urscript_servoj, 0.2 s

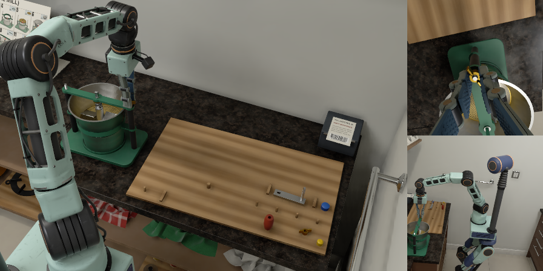R joints -49 31 -49 90 25 71 80, 523 129 1043, 0 1 -100, -99 -10 0, 14. Torso joints 338. Base. Camera -432 -477 2013, 66 25 -71, 38 -92 2
servoj([-0.8620, 0.5392, -0.8623, 1.5677, 0.4322, 1.2344, 1.3918])
rq_move(229)
set_torso([0.338])
set_base([0.000, 0.000, 0.0000])

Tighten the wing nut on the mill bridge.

servoj([-0.8383, 0.5233, -0.8188, 1.5697, 0.4002, 1.2247, 1.2375])
rq_move(173)
set_base([0.000, 0.000, -0.0004])
